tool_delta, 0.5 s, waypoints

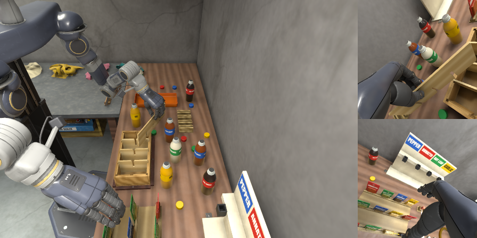R -174 484 240, 0 100 0, 99 0 -14, 96, tips 15 -12 123, 21 106 124, 4 106 125, -13 107 122, -28 104 102. L -90 658 765, 5 99 10, -87 -1 49, 0, tips 16 -39 125, 22 -55 126, 4 -54 125, -13 -53 122, -28 -51 109. Base. Camera 834, 2 66 75, 100 -4 0

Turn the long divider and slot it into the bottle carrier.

R500500500500500500500 L641518486494497447499t500486495i499507497m500501499r500502499l500499500
